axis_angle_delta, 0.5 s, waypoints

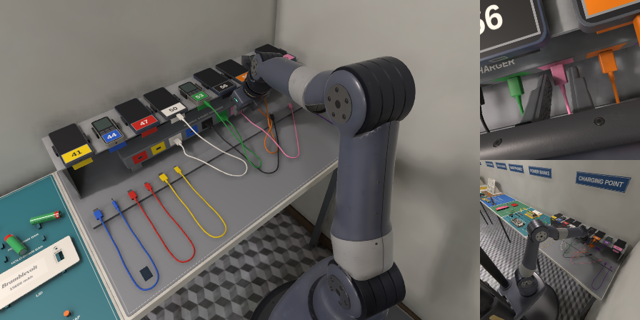R 614 -164 56, 52 -2 -85, -3 -100 0, 23. Base. Camera 59 309 597, 52 -44 -73, -66 -75 -2

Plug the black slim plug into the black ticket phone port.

position: -2.3 -0.2 2.7; rotation: 0.00 0.05 -1.00 3.0; gripper: 2.0
base: 0.0 0.0 0.0
